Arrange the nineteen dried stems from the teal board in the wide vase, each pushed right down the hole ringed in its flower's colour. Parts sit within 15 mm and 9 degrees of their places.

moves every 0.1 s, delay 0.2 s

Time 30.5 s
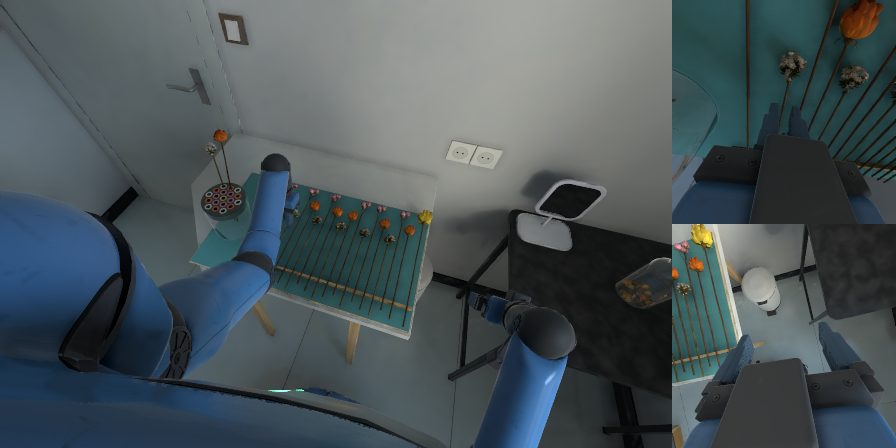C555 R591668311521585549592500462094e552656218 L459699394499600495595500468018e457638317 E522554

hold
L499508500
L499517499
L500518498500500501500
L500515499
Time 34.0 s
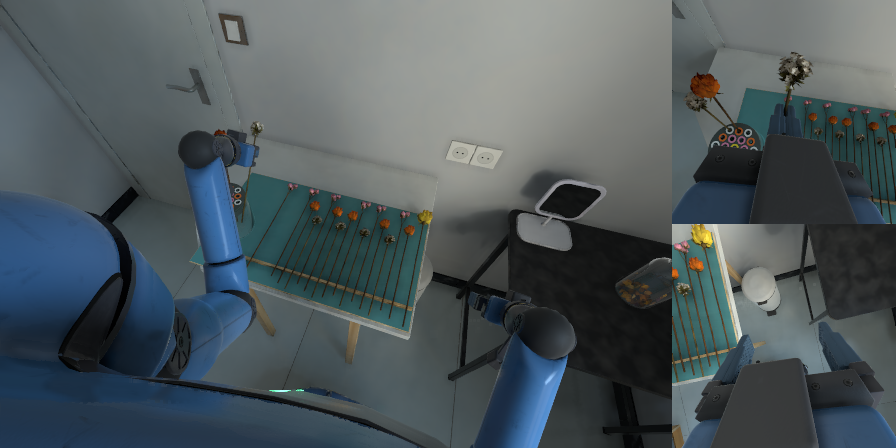C555 R591668311520585549592500462094e552656218 L445630405519561577595509470004e446647301 E522554

L481482516517500496500
L484491515516500497500
L487499513513500497500
L492505509508500498500
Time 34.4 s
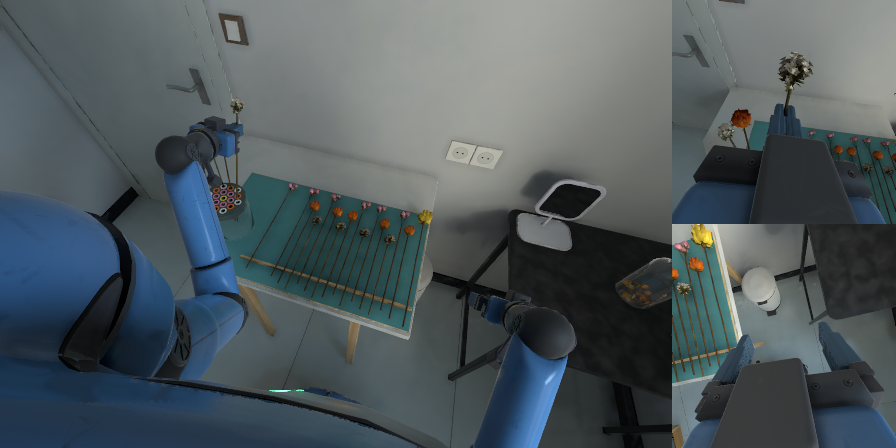C555 R591668311521585549592500462094e552656218 L437619412522536590595511472004e443647300 E522554

L495508504504500499500
L498506501
hold
L500500500500500500500
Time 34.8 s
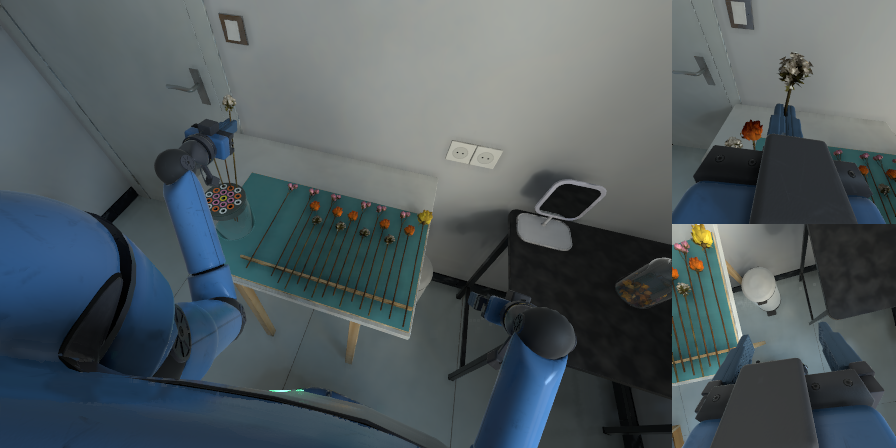C555 R591668311521585549592500462094e552656218 L433620416523523594596512473004e442649297 E522554

hold
L500501500
L500505499
L499509499501500500500
L498511498
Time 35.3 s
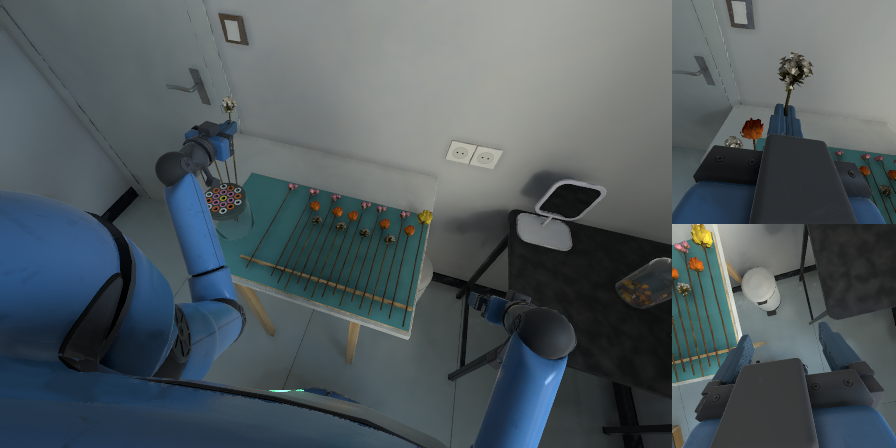C555 R591668311521585549592500462094e552656218 L433621416523523595596512473004e442649297 E522554

L498514498
L497520497
L496527496
L495533495
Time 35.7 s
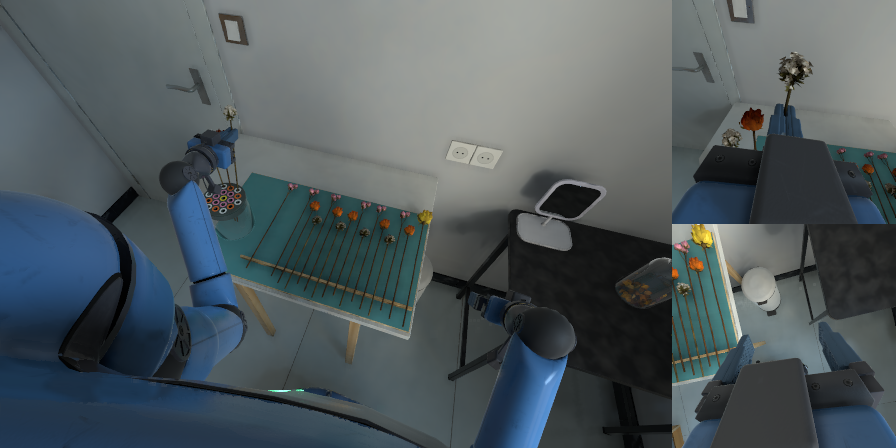C555 R591668311521585549592500462094e552656218 L432627416524522595596512474004e443650294 E522554

L494536495
L494537494
L494536494
L495532495
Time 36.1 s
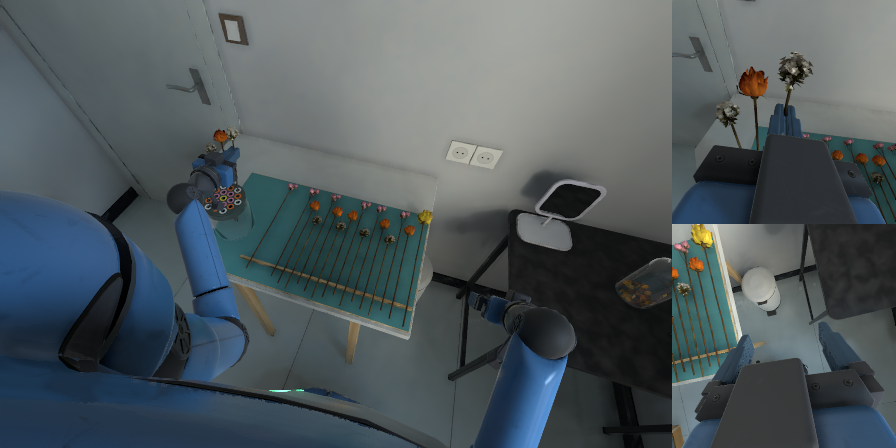C555 R591668311521585549592500462094e552656218 L430642414524522595596512473004e444652288 E522554

L496525496
L497517497
L498510499
hold
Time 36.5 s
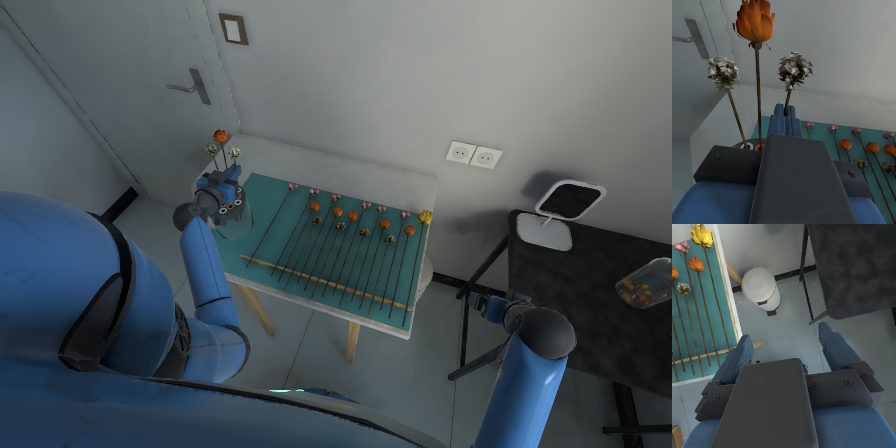C555 R591668311521585549592500462094e552656218 L427655412524522595596512474004e445653284 E522554

L500501499
hold
hold
L500501500499500500510
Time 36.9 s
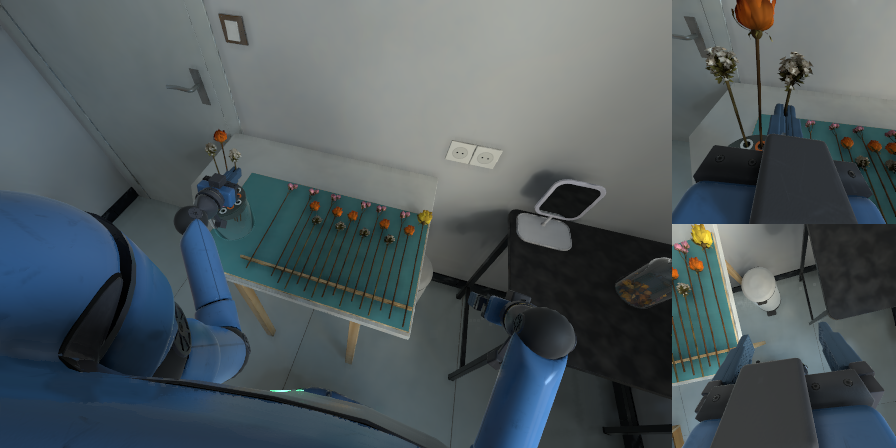C555 R591668311521585549592500462094e552656218 L427656412524521595596512474004e445653283 E522554

L500501500499500500509
hold
hold
L499500499500500500504
L498498491499500500500
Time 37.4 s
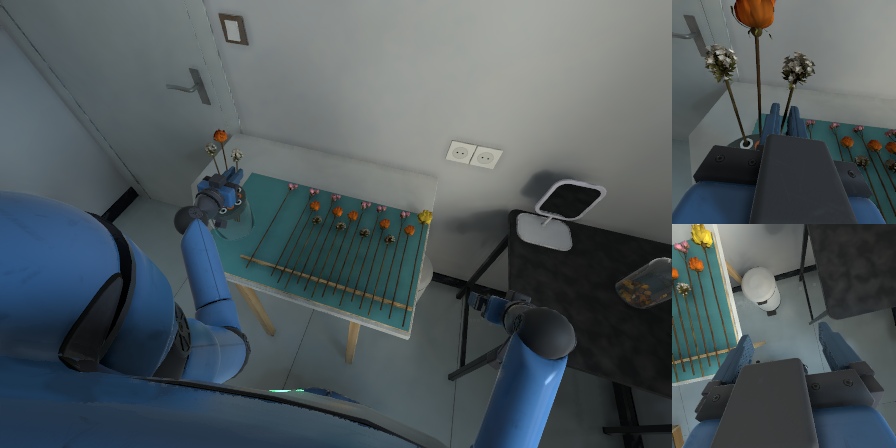C555 R591668311521585549592500462094e552656218 L427657411524522595596512473014e445653283 E522554

L497496483498500500500
L501499482493500501500
L507504484487500503500
L514509487483500504500
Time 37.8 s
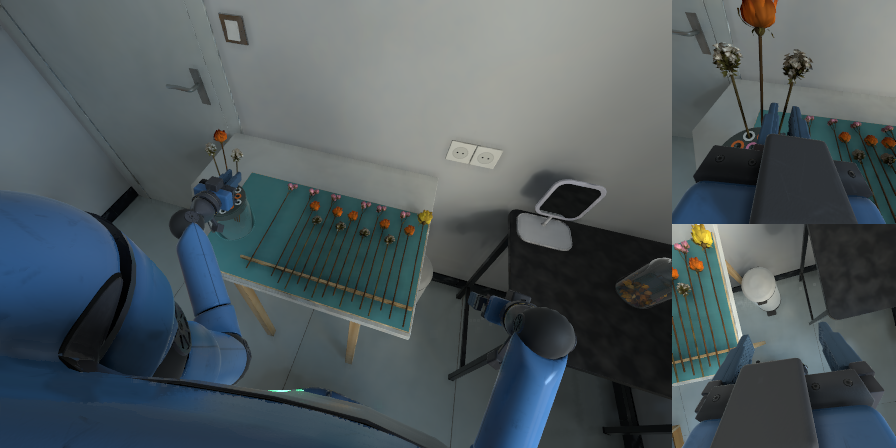C555 R591668311521585549592500462094e552656218 L426656407523525594596511473018e446654280 E522554

L519512489482499504500
L522514491482499504500
L524515491482500504500
L525516492482500504500
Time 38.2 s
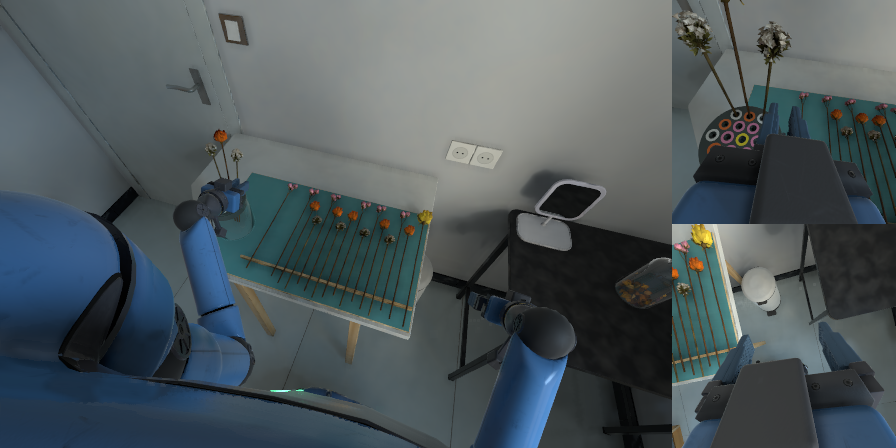C555 R591668311521585549592500462094e552656218 L433661401520549585595510472018e448654279 E522554

L527517493482499504500
L528518494482500504500
L529519494482500504500
L529520494482500503500
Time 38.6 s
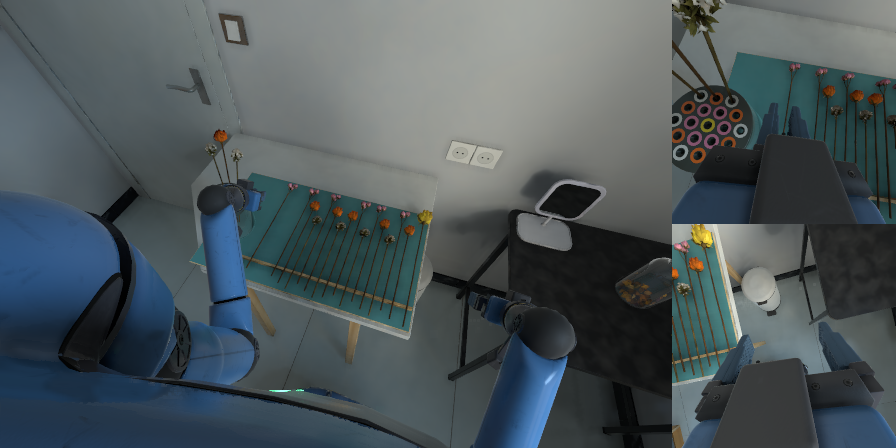C555 R591668311521585549592500462094e552656218 L445668397516571568595508470018e450654283 E522554

L528520495482500503500
L527520496482500504500
L526520496482500504500
L524521496482499504500
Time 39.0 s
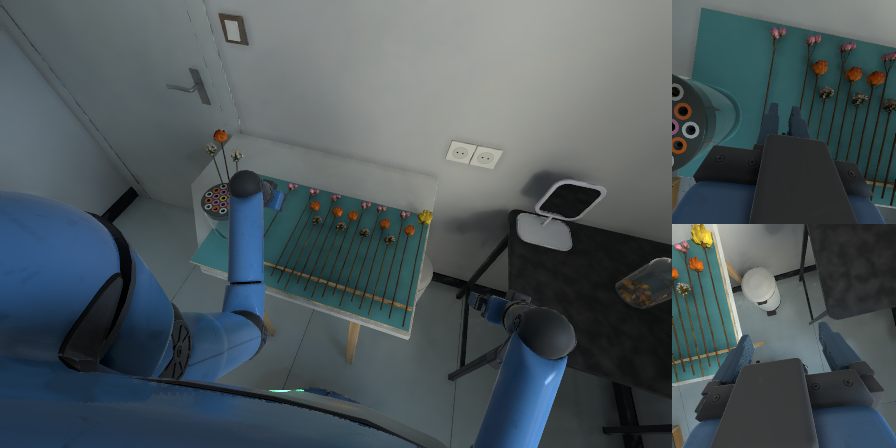C555 R591668311521585549592500462094e552656218 L457677395511588546595505469018e453652291 E522554

L522521496482499504500
L520521496483500504500
L518522496483500503500
L513521496485500503500
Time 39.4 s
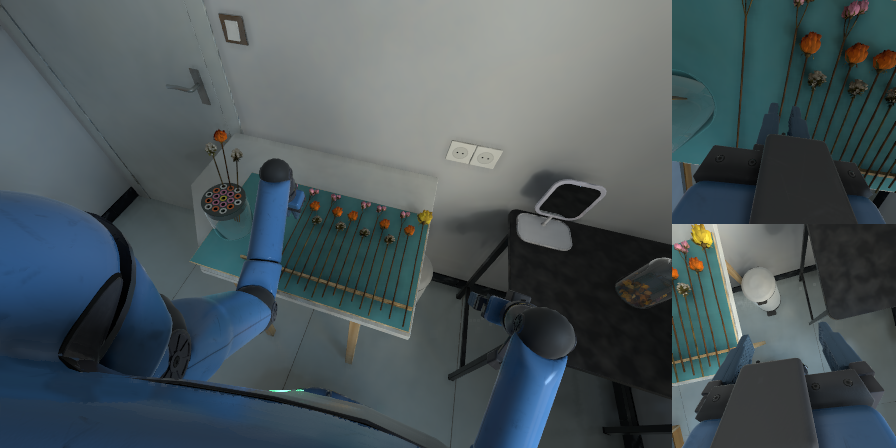C555 R591668311521585549592500462094e552656218 L468687393504598520595502469018e457647302 E522554

L507518497489500502500
L503516499494500501500
L501513500
L500507499
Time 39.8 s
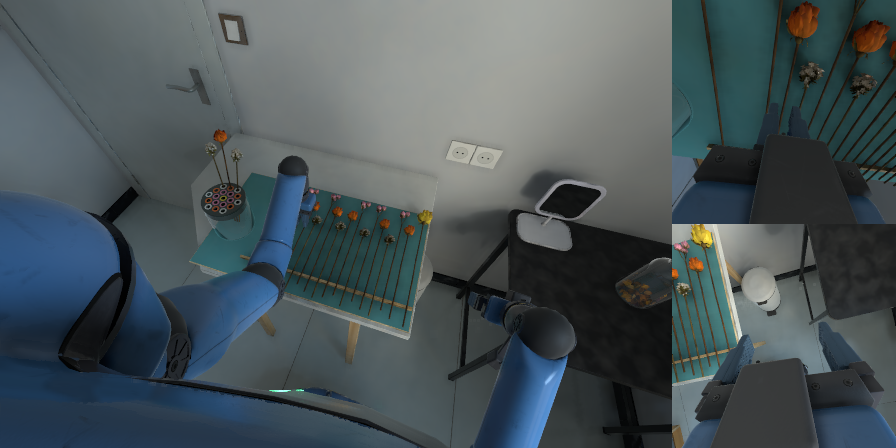C555 R591668311521585549592500462094e552656217 L473696392500600500595500468018e461641312 E522554

L500502499
hold
hold
L500508500
L500516500
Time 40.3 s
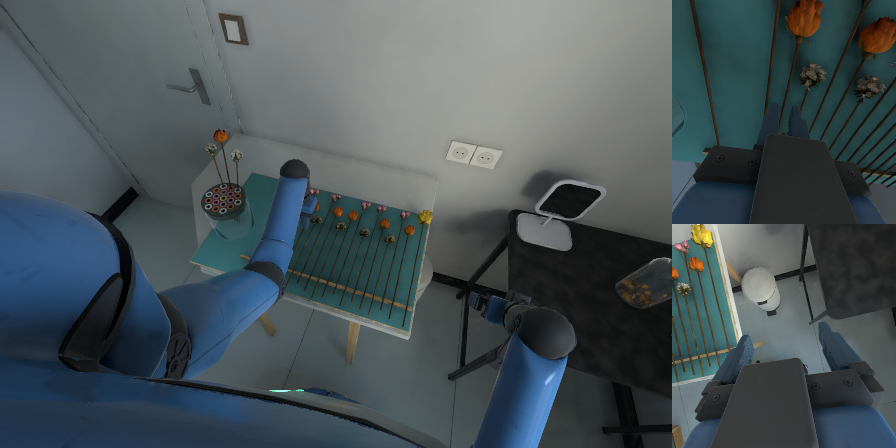C555 R591668311521585549592500462094e552656218 L473699392500600499595500468018e461641313 E522554

L500517500
L501514500501500500500
L501508500
hold
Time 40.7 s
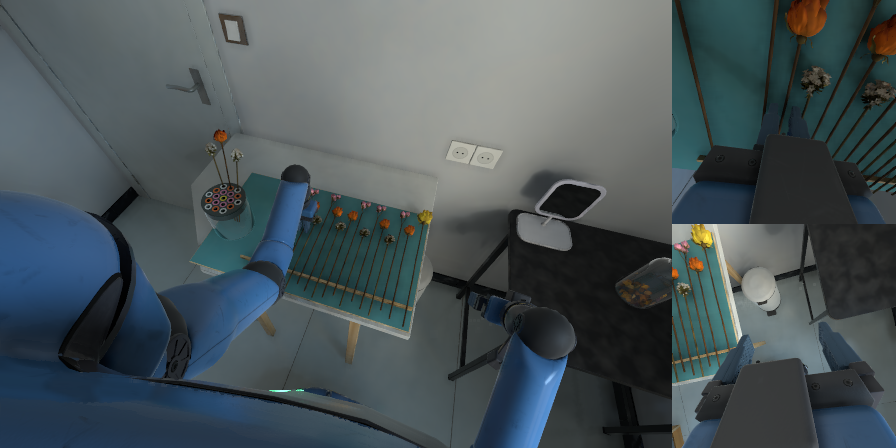C555 R591668311521585549592500462094e552656218 L473705392500600499595500468018e462641313 E522554

hold
L500499500500500500482
hold
hold
hold
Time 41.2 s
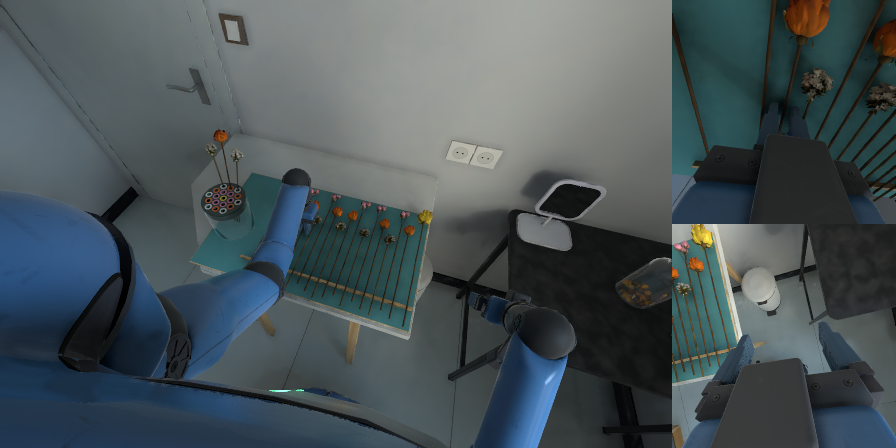C555 R591668311521585549592500462094e552656218 L473707392500600500595500468018e462641313 E522554

hold
hold
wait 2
L499490500501500499500
L499478500503500498500
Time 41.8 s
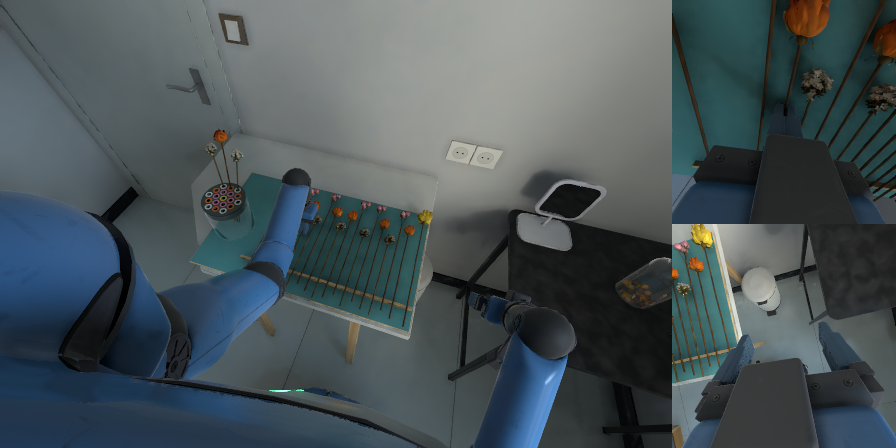C555 R591668311521585549592500462094e552656218 L473707392500600500595500468004e462641313 E522554

L495466501507500497500
L490458503511499496500
L484454504514498495500
L479453505516498494500
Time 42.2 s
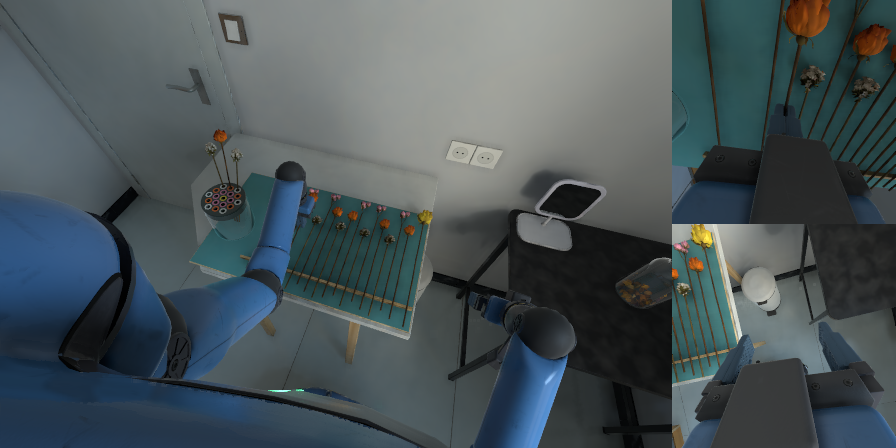C555 R591668311520585549592500462094e552656217 L472695392503600508595499469004e460643309 E522554

L475453505516498494500
L473453505516498494500
L473454505516498494500
L472455504516498494500
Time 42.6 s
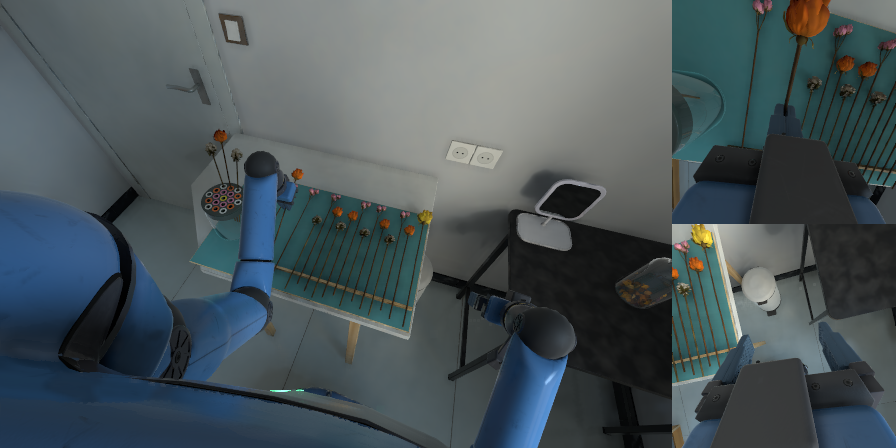C555 R591668311520585549592500462094e552656218 L462674394512594532596498471004e455647302 E522554

L470455504516498494500
L468455505516498494500
L467456506516498494500
L467457507516498494500
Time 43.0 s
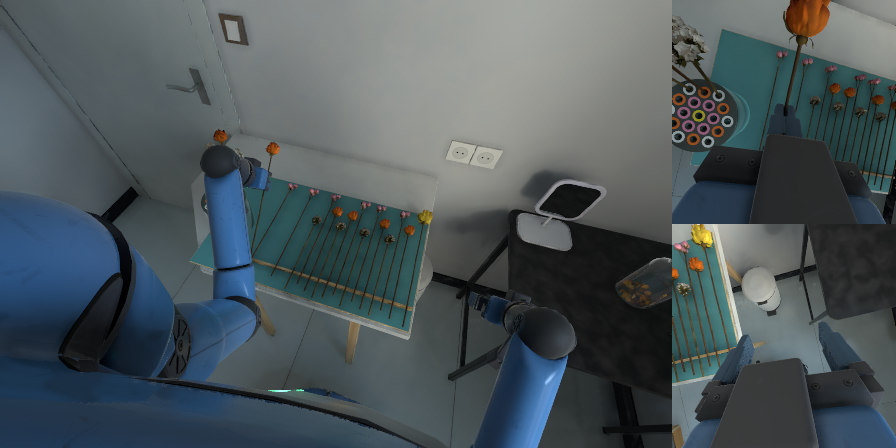C555 R591668311520585549592500462094e552656218 L449654396519582554596496473004e449649298 E522554

L465458509516498494500
L463460510517498494500
L463464511517498493500
L462467513517498493500
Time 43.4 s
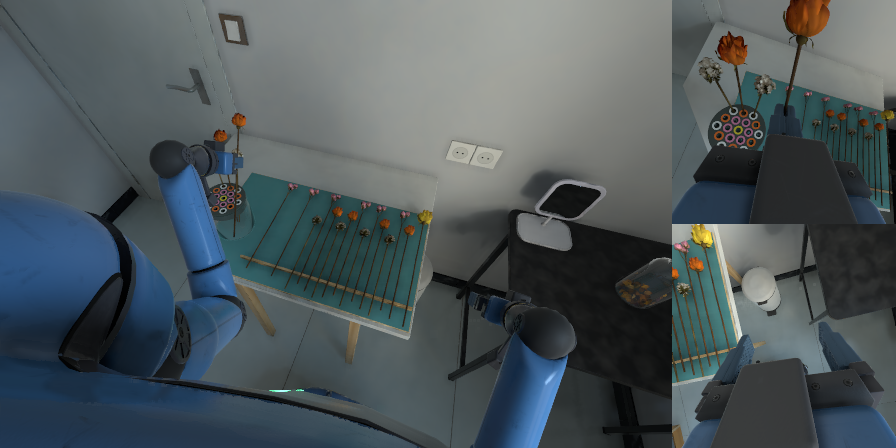C555 R591668311520585549592500462094e552656218 L434635400524564573597493475004e442648299 E522554

L462472515517498494500
L462477516518498494500
L464482517518498494500
L467488518517498494500
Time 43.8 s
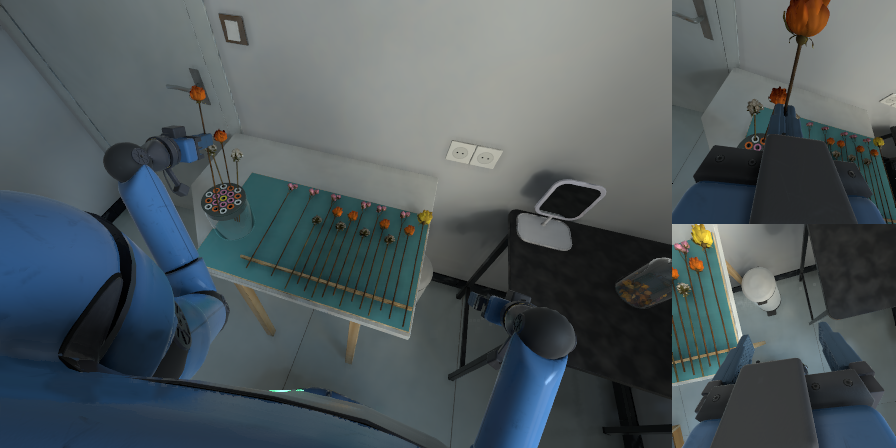C555 R591668311520585549592500462094e552656218 L417621406527540587596490475004e434646300 E522554

L473495518515498494500
L480501516512498495500
L489507510508498497500
L497509504
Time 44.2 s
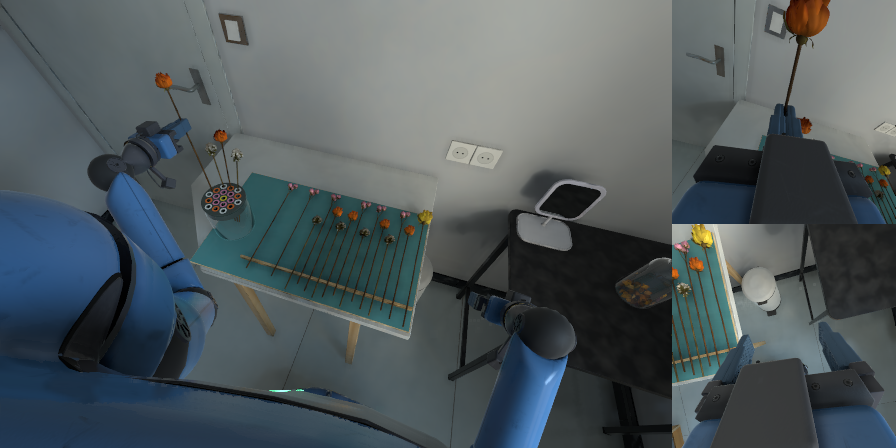C555 R591668311521585549592500462094e552656218 L403617414528515595596487474004e429644300 E522554

L501506501501499500500
hold
hold
hold
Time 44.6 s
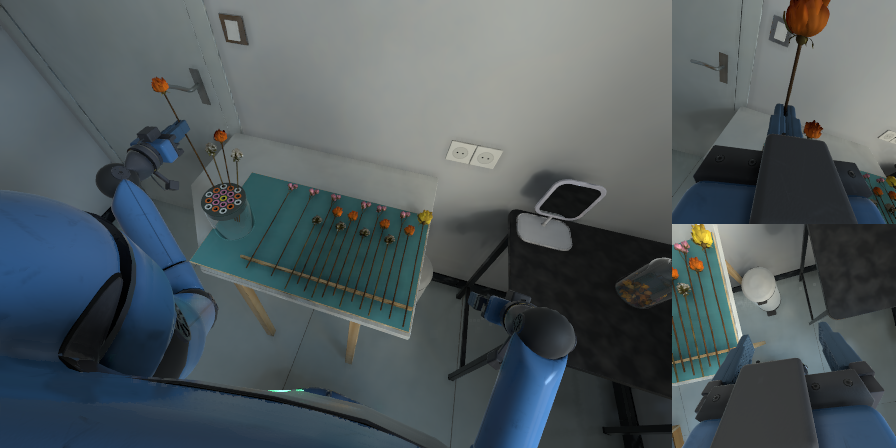C555 R591668311521585549592500462094e552656218 L402620416526510596596486475004e429645299 E522554

L501505500500500499500
L502510500
L502512499
L502514498
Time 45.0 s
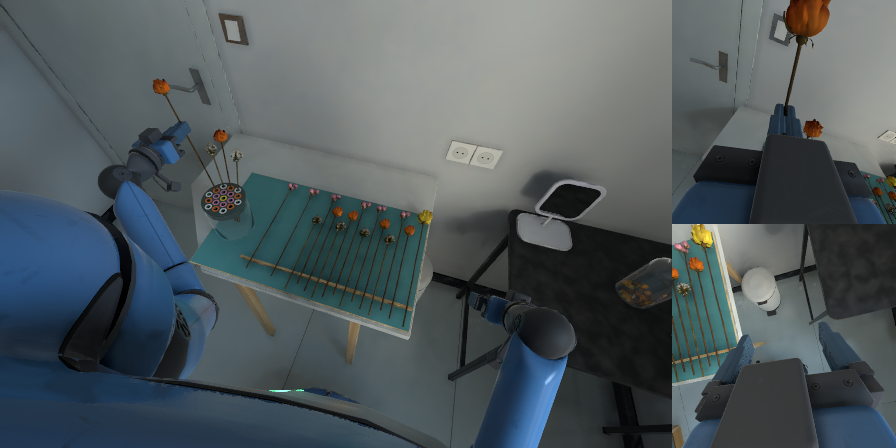C555 R591668311521585549592500462094e552656218 L402621416526510596596485475004e429645299 E522554

L502520497
L503527496
L504532495
L504537495
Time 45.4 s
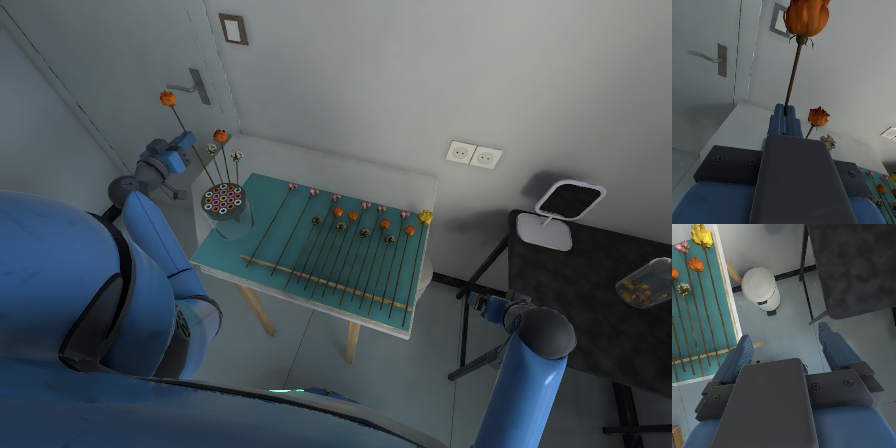C555 R591668311521585549592500462094e552656218 L403629415526509596596485475004e431646297 E522554

L504537495
L505536495499500500500
L504531495
L503525496
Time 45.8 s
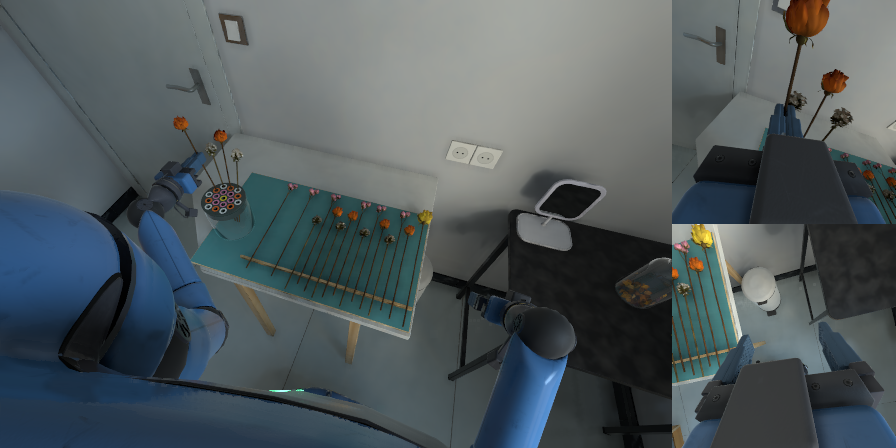C555 R591668311521585549592500462094e552656218 L405645413526509596596485475004e434649292 E522554

L502517498
L501511499
L500505499
L500501499
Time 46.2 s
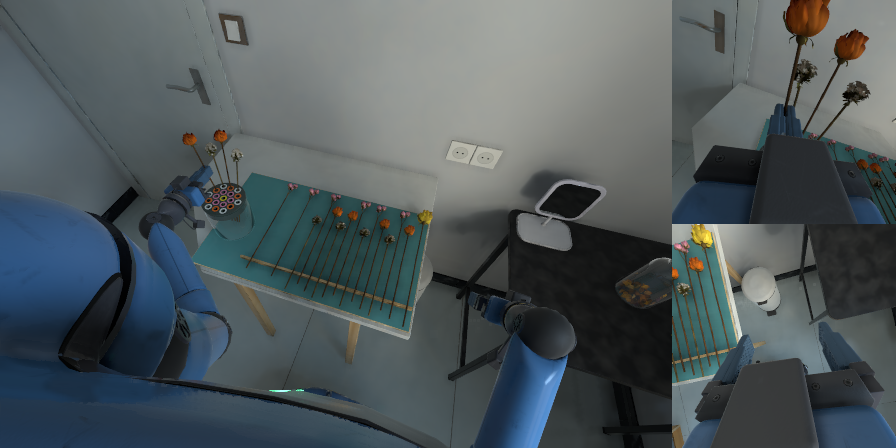C555 R591668311521585549592500462094e552656218 L406655412526510596596485475004e436650290 E522554

hold
hold
L500501500500500500510
L500501500500500500509
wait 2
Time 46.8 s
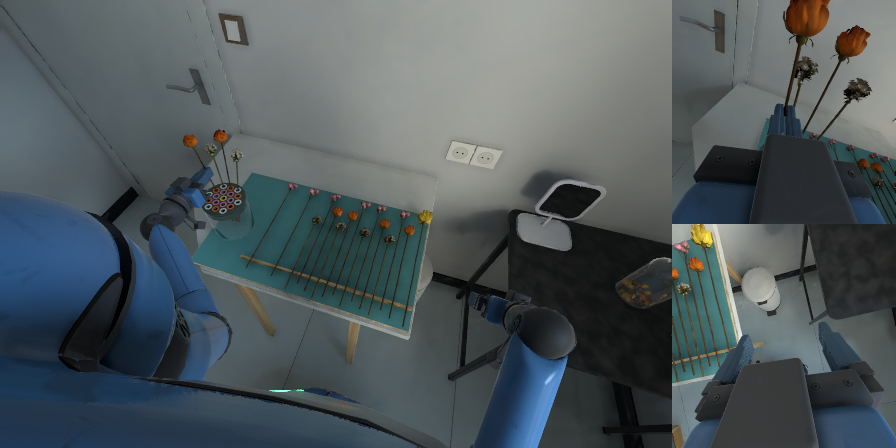C555 R591668311521585549592500462094e552656218 L406656412526509596596485475004e436650289 E522554

L500499499500501500504
L498498491499501500500
L497498483498500501500
L502499481493501503500
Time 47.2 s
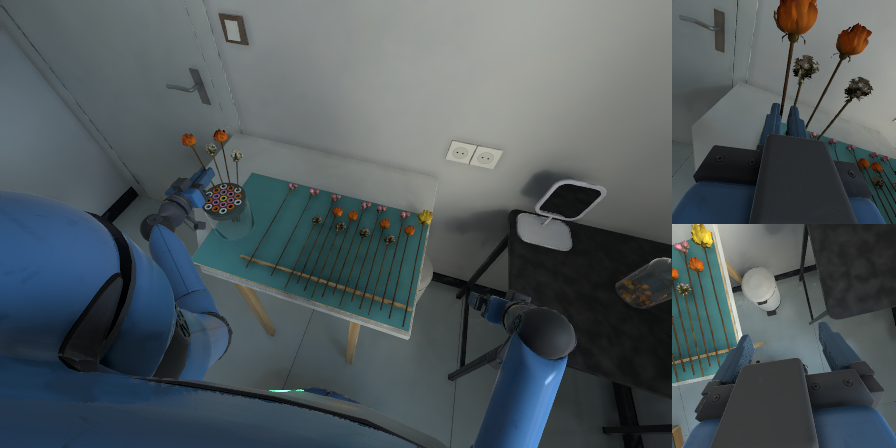C555 R591668311521585549592500462094e552656217 L406656411527510596596485475013e436650289 E522554

L510500484488502505500
L518502489485502506500
L524503492483502506500
L528504494483502506500
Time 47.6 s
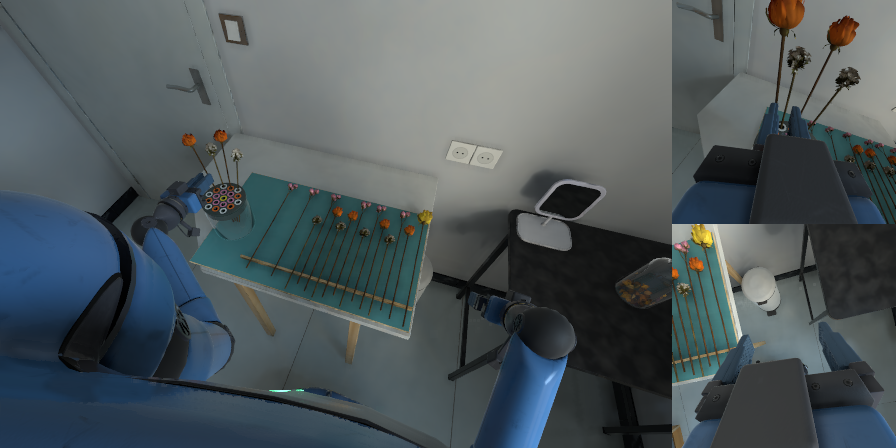C555 R591668311521585549592500462094e552656218 L407656404527521594596487475018e438652285 E522554

L531505495483502506500
L533507496483502506500
L533508497483502507500
L531510498483503507500
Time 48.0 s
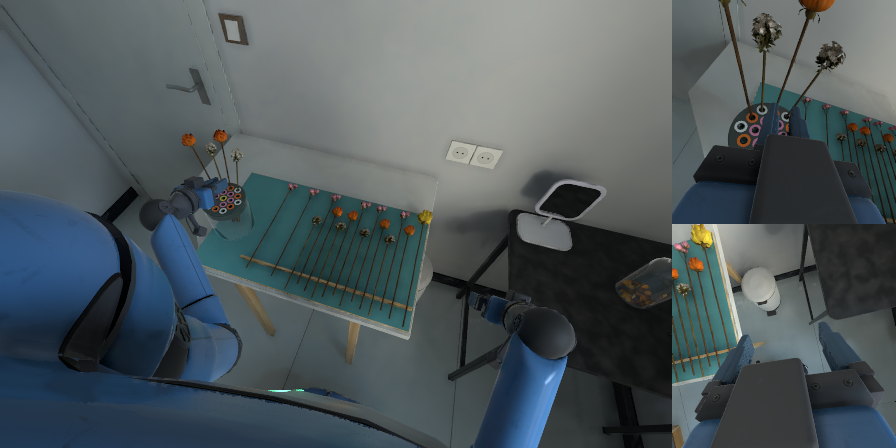C555 R591668311521585549592500462094e552656218 L419658401526547584596490476018e442652285 E522554

L531512500483503506500
L529514501483502506500
L526516502483502507500
L523518502483503506500
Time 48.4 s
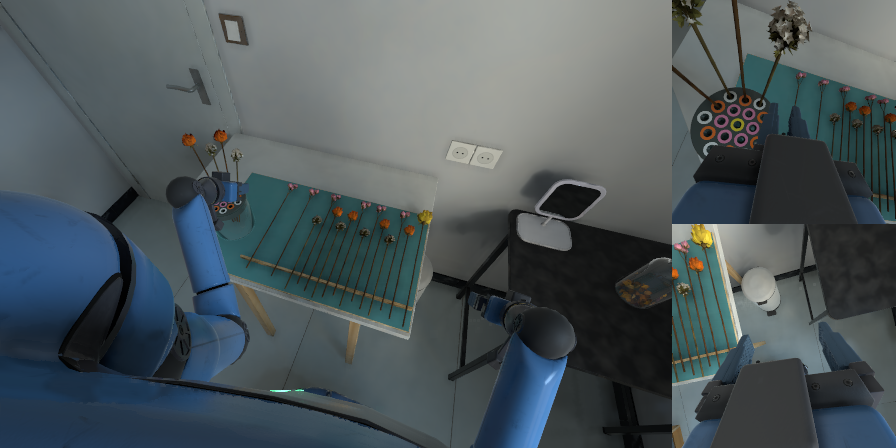C555 R591668311521585549592500462094e552656218 L434663400523570568596493475018e445651290 E522554

L520518503483503506500
L515520504483502506500
R500500500 L512522504483502506500
L509524504483502507500
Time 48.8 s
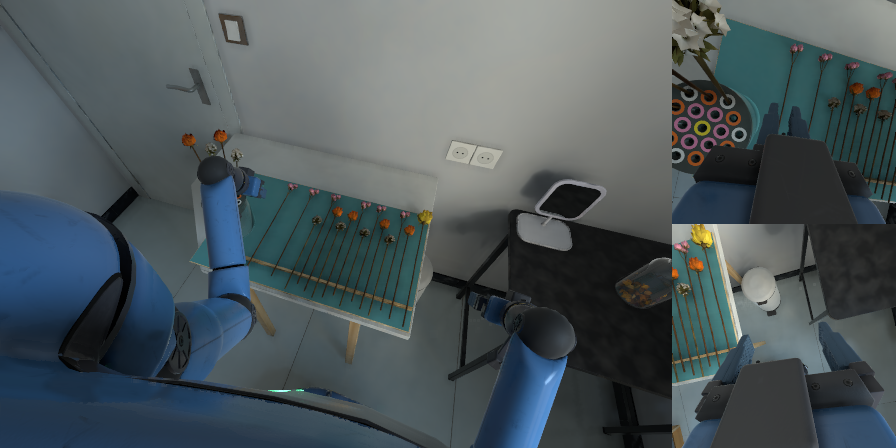C555 R591668311521585549592500462094e552656218 L444670401517587547596496473018e447648300 E522554

L505525505484502507500
L502528505484502506500
L500530504484502506500
L499529502487502505500
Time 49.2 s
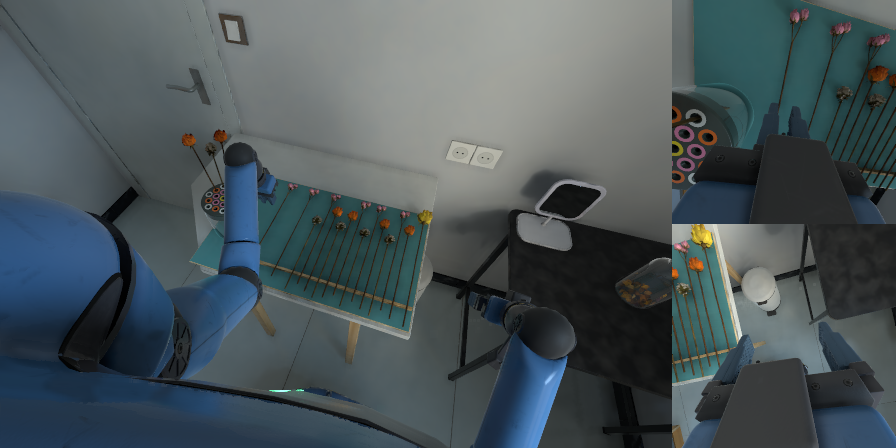C555 R591668311521585549592500462094e552656218 L448681403508597522596499471018e450642312 E522554

L499527500490501504500
L499521500
L499514500499500501500
L500508499
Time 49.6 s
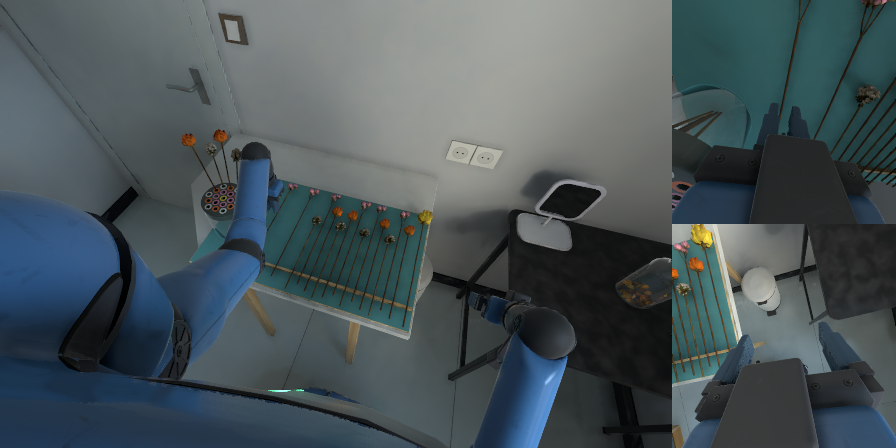C555 R591668311521585549592500462094e552656217 L448695404501600501595499468018e451633323 E522554

hold
hold
hold
L500508500
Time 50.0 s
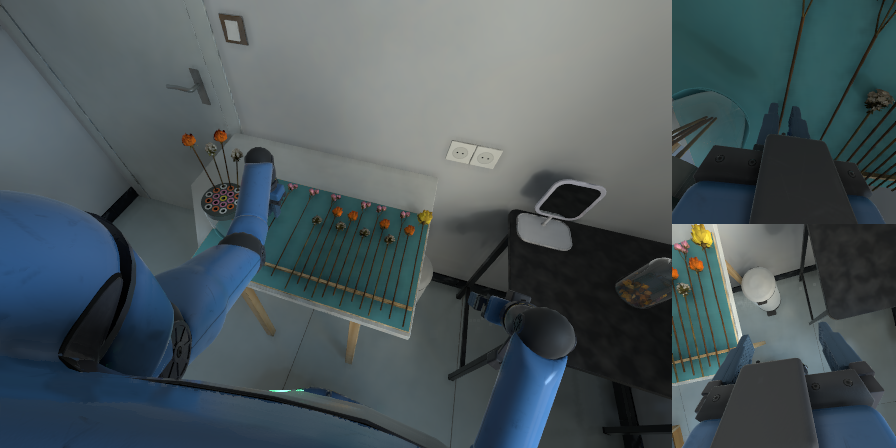C555 R591668311521585549592500462094e552656218 L448699404500600500595500468018e451632325 E522554

L500516500
L500517500
L501514500501501500500
L501508500
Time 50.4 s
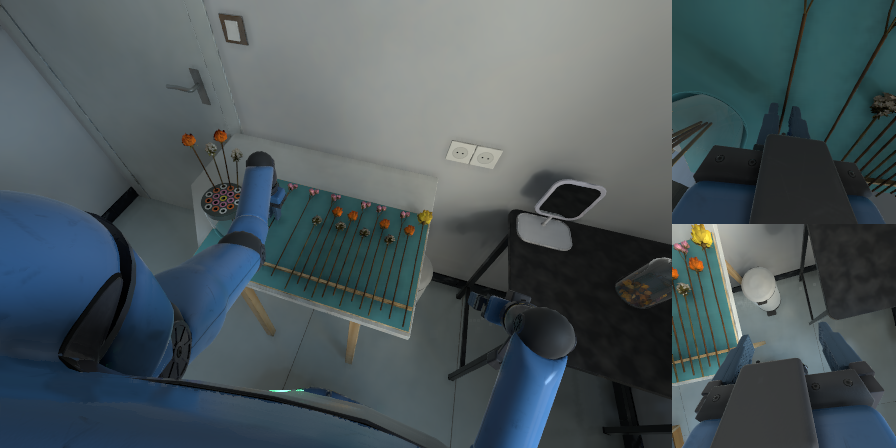C555 R591668311521585549592500462094e552656218 L448704404500600500595500468018e451632325 E522554

hold
hold
L500499500500500500482
hold
hold
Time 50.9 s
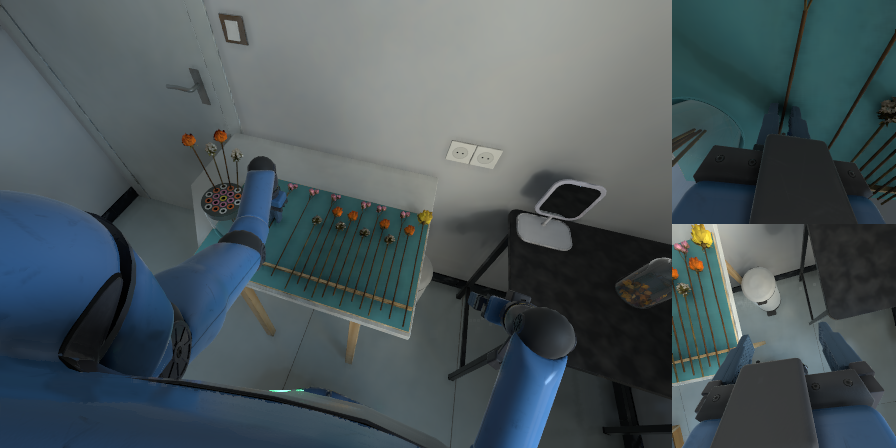C555 R591668311521585549592500462094e552656218 L448707404500600501595500468018e451631326 E522554

hold
hold
hold
hold
hold
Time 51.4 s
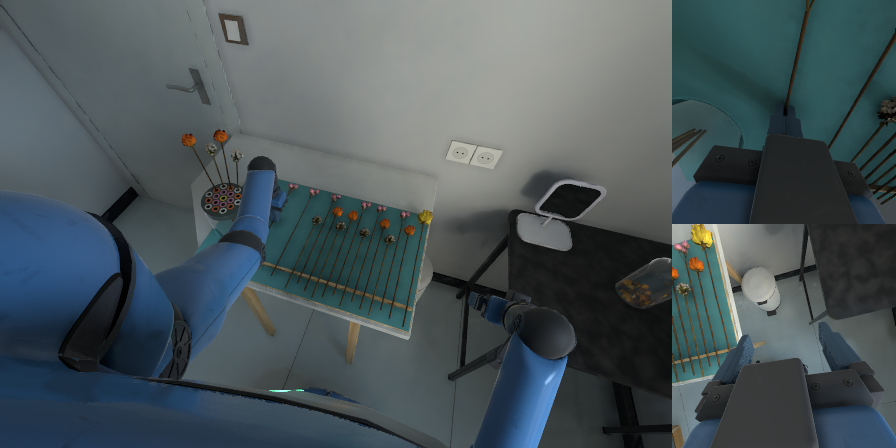C555 R591668311521585549592500462094e552656218 L448706404500600501595500467004e451631326 E522554

L500490500501500499500
L501479500502500499500
L506468501507499498500
L511461501512499496500
L512457500515499495500
